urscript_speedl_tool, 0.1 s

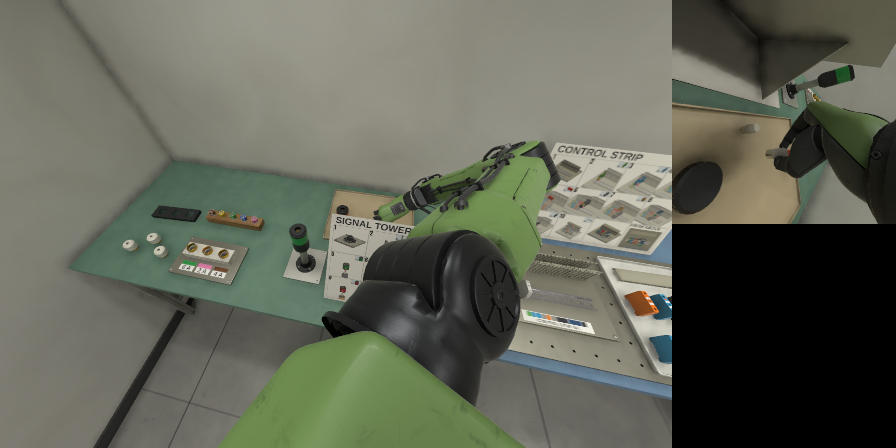R 159 665 503, -30 84 45, -84 -1 -54, 4, tips 15 34 123, 16 60 124, 7 44 63, -10 43 56. Base. Head -52 54. Camera 748, 0 81 59, 100 0 0

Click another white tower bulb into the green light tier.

speedl(in_tool([-0.075, -0.004, -0.098, -0.13, 0.05, -0.02]), a=5)
rq_move(255)
set_thumb([0.000, 0.000, 0.000])
set_index([0.000, 0.000, 0.000])
set_middle([0.000, 0.000, 0.000])
set_ring([0.000, 0.000, 0.000])
set_base([0.000, 0.000, 0.00])
set_head([0.00, 0.00])
